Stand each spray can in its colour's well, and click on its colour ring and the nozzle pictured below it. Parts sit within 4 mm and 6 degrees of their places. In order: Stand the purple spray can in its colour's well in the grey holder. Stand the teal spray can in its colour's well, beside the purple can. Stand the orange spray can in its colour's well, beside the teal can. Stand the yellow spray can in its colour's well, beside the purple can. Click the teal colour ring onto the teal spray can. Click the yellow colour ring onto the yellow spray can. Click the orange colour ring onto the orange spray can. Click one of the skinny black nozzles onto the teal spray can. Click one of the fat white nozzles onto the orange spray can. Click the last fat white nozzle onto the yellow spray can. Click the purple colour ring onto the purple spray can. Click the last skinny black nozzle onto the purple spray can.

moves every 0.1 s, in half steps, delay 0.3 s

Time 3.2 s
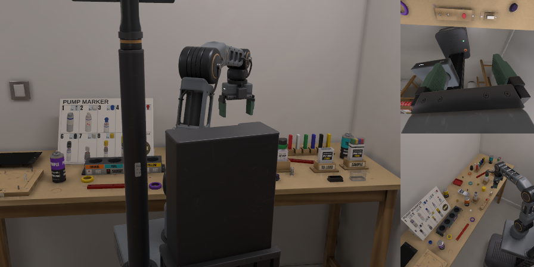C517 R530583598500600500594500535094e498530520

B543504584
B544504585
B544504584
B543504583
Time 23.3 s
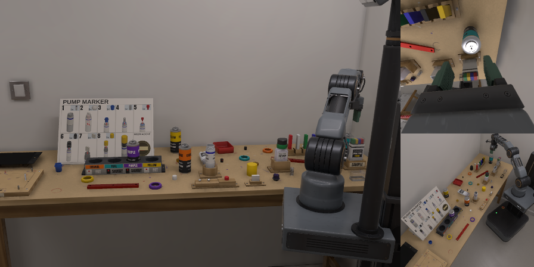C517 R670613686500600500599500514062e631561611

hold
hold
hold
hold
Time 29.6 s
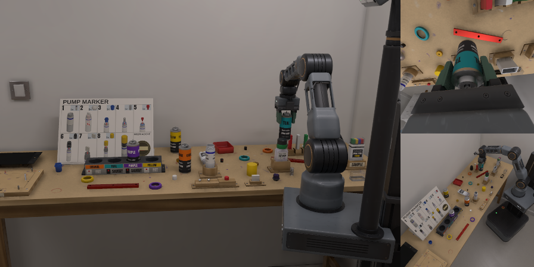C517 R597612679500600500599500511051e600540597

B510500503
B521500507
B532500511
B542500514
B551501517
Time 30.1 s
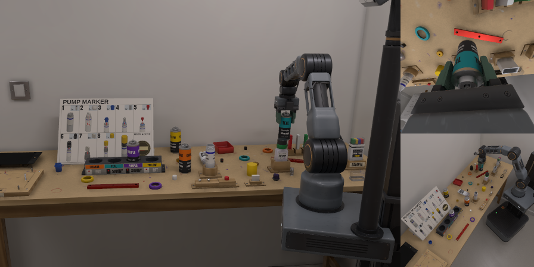C517 R596612679500600500599500511051e598540597

B558501520
B564501521
B567501521
B570501524
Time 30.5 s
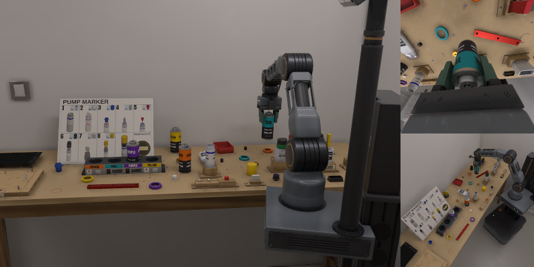C517 R574612681500600500599500515051e580540599

B570502525
B568501524
B563501521
B557501518
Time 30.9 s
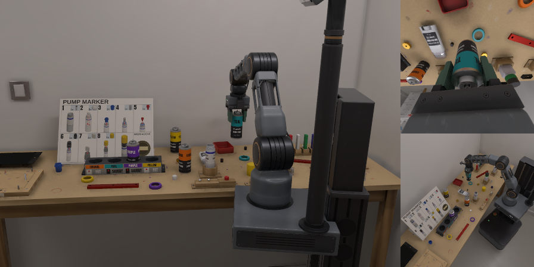C517 R538612683500600500598500522051e550540602

B550501518
B541501514
B531500510
B520500506
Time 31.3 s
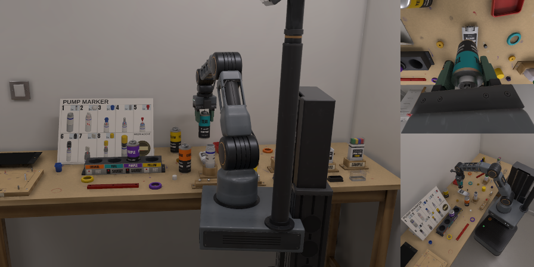C517 R503612682500600500596500528051e520540602

hold
hold
hold
hold
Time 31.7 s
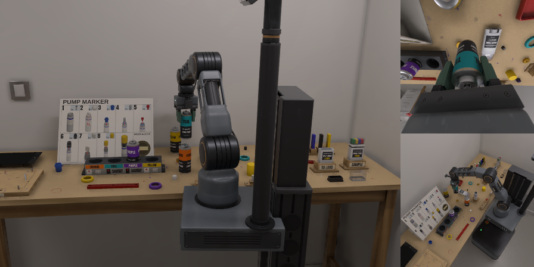C517 R485612681500600500595500531051e505540602

hold
hold
R477488487
R450478476
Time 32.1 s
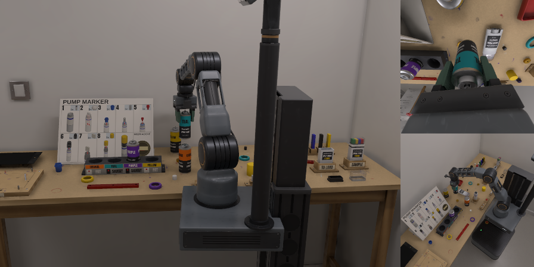C517 R485612681500600500595500531051e504540601

R427468463
R417464457500502500500
R408460453
R406462451
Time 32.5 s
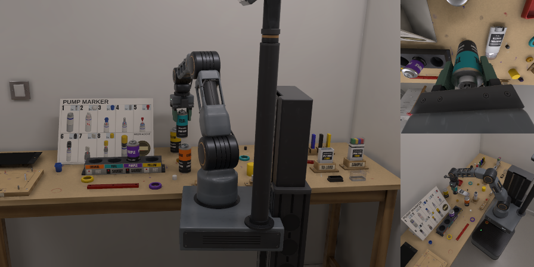C517 R480610679500600500595500531051e503540600

R406460454
R406460454
R405460453499502502500
R405462453
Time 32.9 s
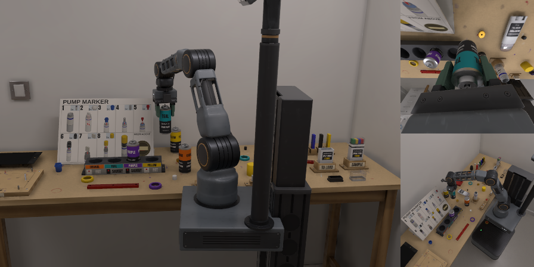C517 R461603669500600500595500530051e498538594

R405468453
R404478450500502500500
R404500450
R408526455
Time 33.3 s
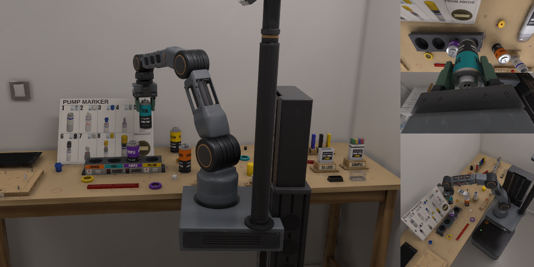C517 R441594659500600500596500529051e491538591

R426560465
R447584473
R471594485
R487592494
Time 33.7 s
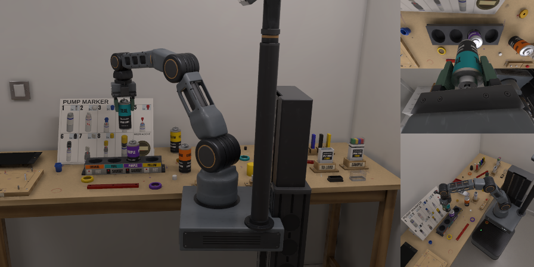C517 R421594649500600500596500528051e482542590

R497576498
R500554500
R501528498
hold
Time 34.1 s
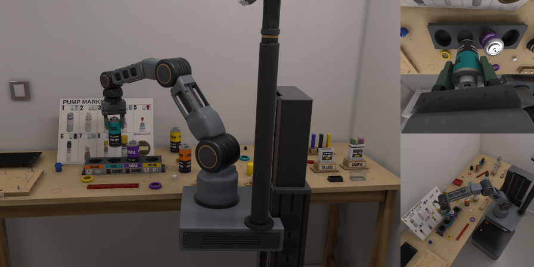C517 R414613646500600500596500529051e477546592

hold
hold
R493514505
R489530507
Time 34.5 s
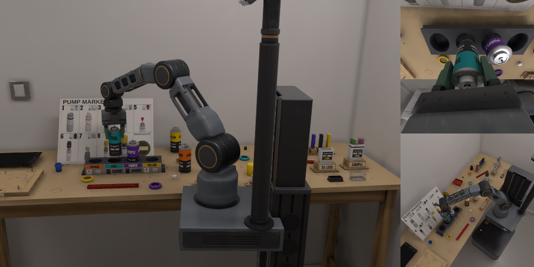C517 R413621645500600500596500529051e475547593

R491536505
R499530502
R501532498
R500538500
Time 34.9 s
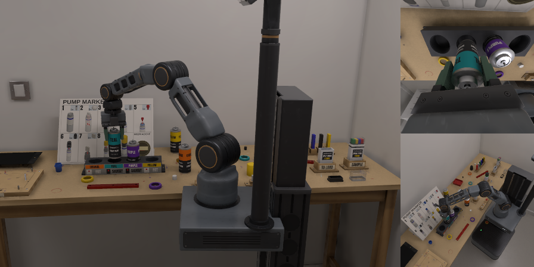C517 R412625646500600500596500529051e473549594

R500540500
R500536500
R500522500
R500508500
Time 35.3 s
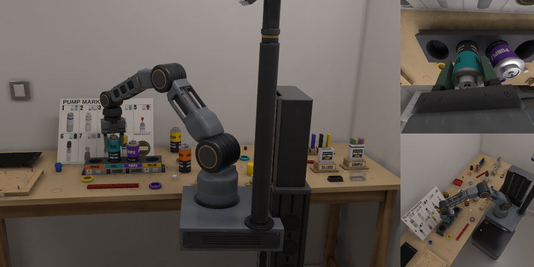C517 R412631646500600500596500529051e472551595

hold
hold
R500500500500500500511
hold
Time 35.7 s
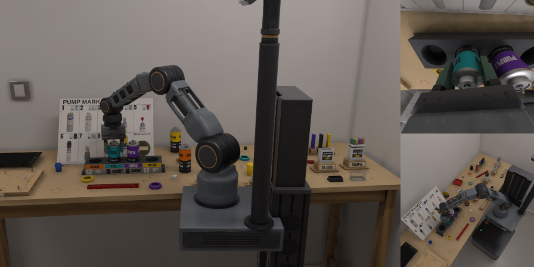C517 R412637646500600500596500529051e471552596

hold
hold
hold
hold
R500472500
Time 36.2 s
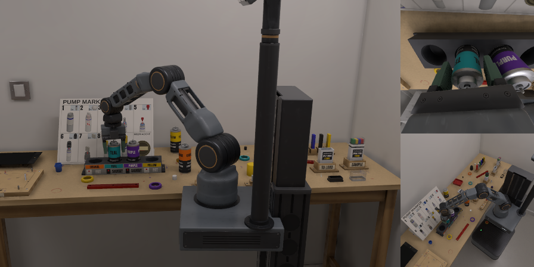C517 R412637646500600500596500529062e471552596

R503442500
R513416500
R528410499500502500504
R554418499500504500500
R581440498498506499500
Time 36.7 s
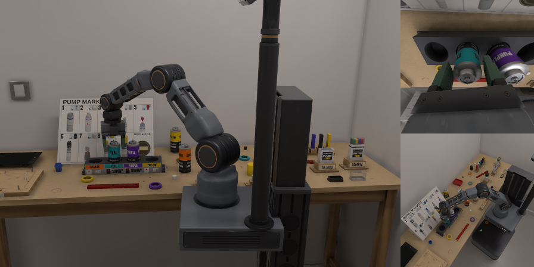C517 R412631646500600500596500529062e472550595

R601466498498506499500
R608488499500508500500
R609502497500508500500
R611508498498508499500
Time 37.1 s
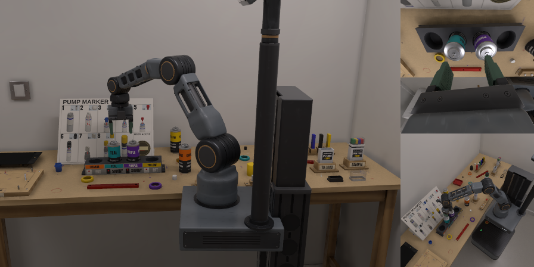C517 R423615646500600500596500526066e482542590

R612508500500508497500
R610508500501508498500
R609508497501508498500
R609508497498508499500
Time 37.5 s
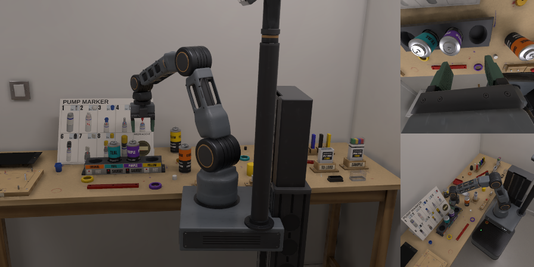C517 R449614646499600500598501520066e498533582

R601506498498506499500
R592506499500506500500
R574506500501506498500
R554504499
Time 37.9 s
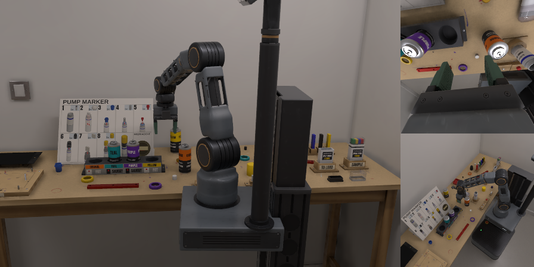C517 R469615645499600500599501515066e505530577

R530504501
hold
hold
hold
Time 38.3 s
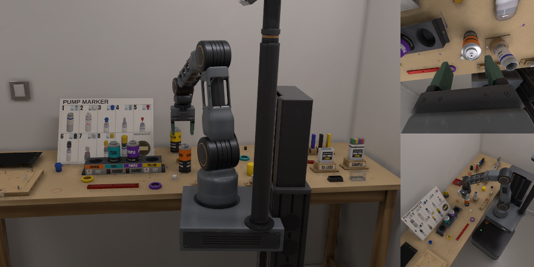C517 R485616645500600500599500511066e510529573

R501518498
R500540497
R500556497
R498562499
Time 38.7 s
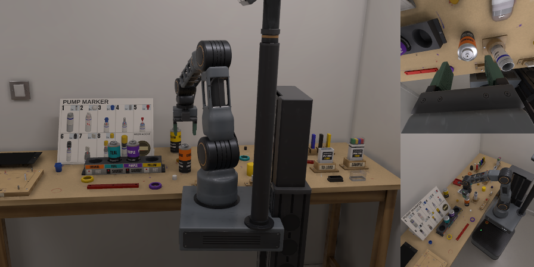C517 R486617645500600500599500511066e510529573

R500562500
R500558500
R501548498
R500538500
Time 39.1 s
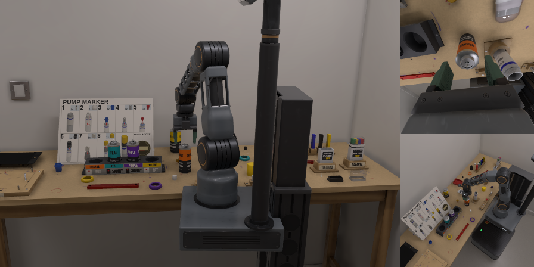C517 R486627644500600500599500512066e509530578

R500522500
hold
hold
R500498500500502500479
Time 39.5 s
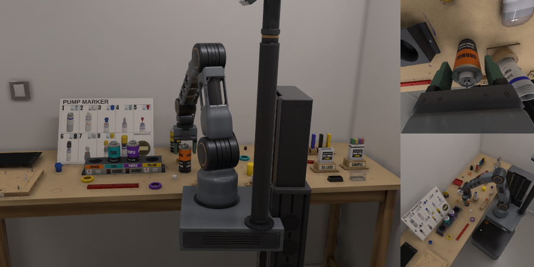C517 R486638644500600500599500512066e506532584

hold
hold
hold
hold
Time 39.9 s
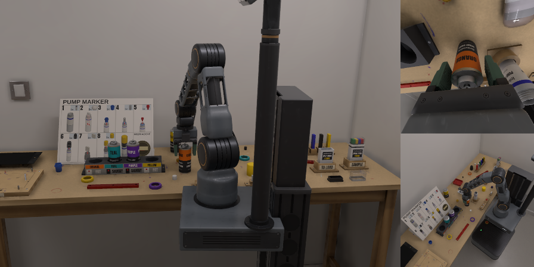C517 R486639644500600500599500511066e506532585

hold
hold
hold
R500472500
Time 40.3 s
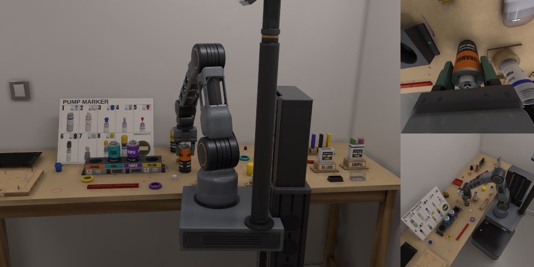C517 R486638644500600500599500511051e506532584

R498440499500500500490
R493410499
R484396500
R466394501
R449400500
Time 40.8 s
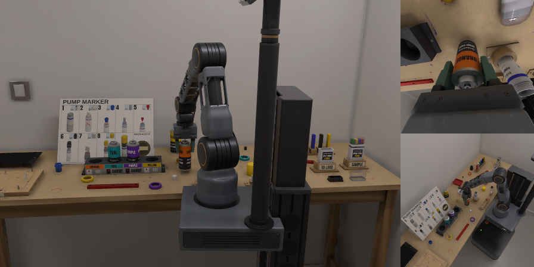C517 R486633644500600500599500511051e508531581

R429414500
R413428500
R402448499499498502500
R393460500
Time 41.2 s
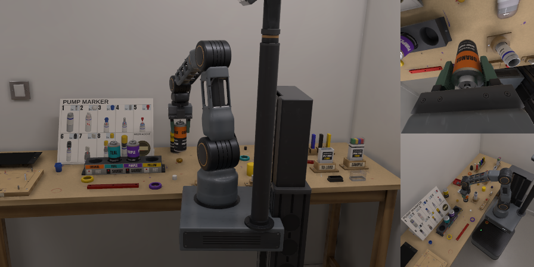C517 R479612644500600500599500511051e510529572

R389468499
R389472499
R390472500
R389472502
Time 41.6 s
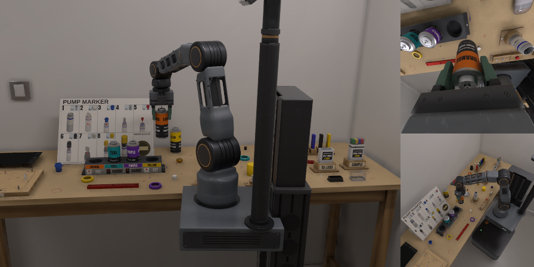C517 R459599644500600500599500511051e505530575

R389474502
R388474500
R389482499
R387492498
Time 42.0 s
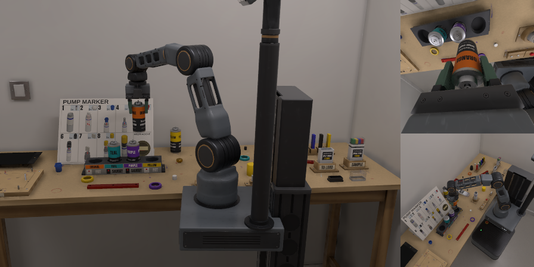C517 R436593644500600500599500511051e493534582

R389514499
R398538501
R418566501
R440588501
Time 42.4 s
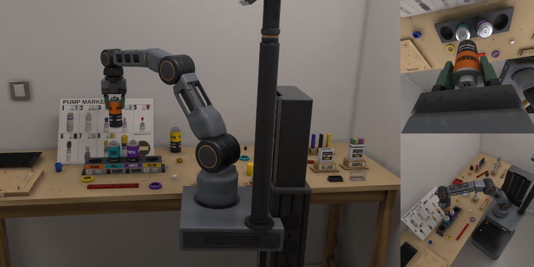C517 R413589644500600500599500511051e478544590

R465598503
R483594502
R496574502
R500556500
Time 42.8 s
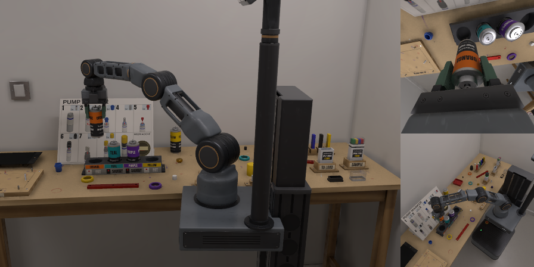C517 R394605644500600500599500511051e463560595

R502530501
hold
R500498500
hold
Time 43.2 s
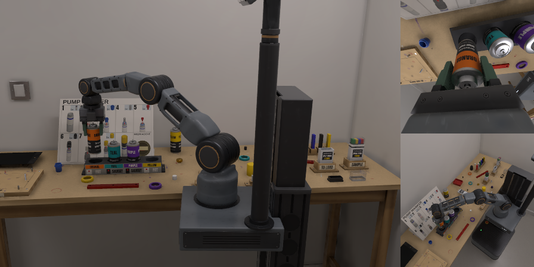C517 R392620644500600500599500511051e462561596

R500502500
R502516501
R502532504
R500536503
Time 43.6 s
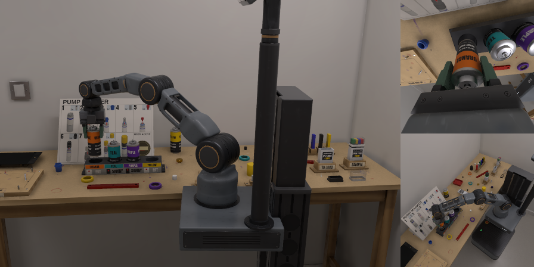C517 R392620644500600500599500511051e462561596

R500532500
R501532498
R501538498
R500540500
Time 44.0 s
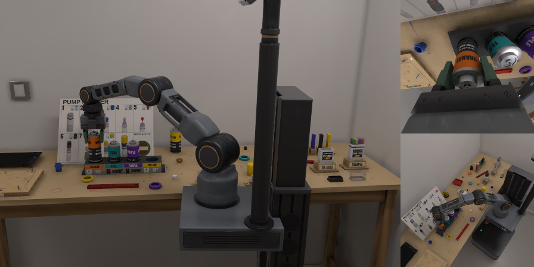C517 R392627644500600500599500511051e461563597

R500538500
R500524500
hold
hold
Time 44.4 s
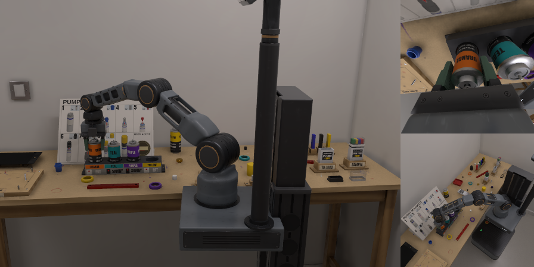C517 R393634644500600500599500511051e460564597

R500500500500500500511
hold
hold
hold
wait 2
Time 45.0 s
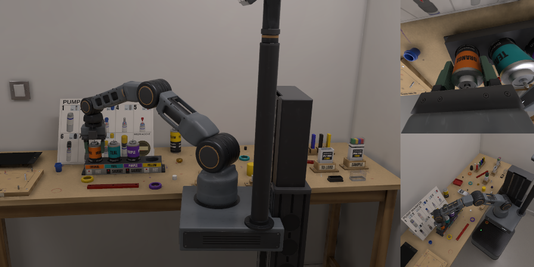C517 R393636644500600500599500511051e460565597

hold
hold
R500472500
R500442500
R500412500
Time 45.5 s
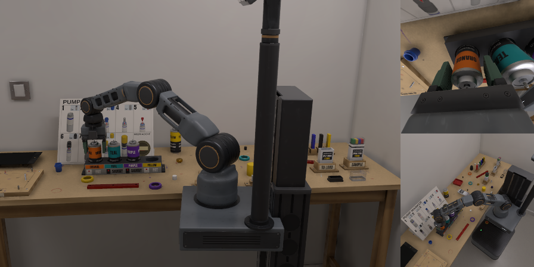C517 R393636644500600500599500511062e460565597

R500398500
R502390501
R504390501
R515392504
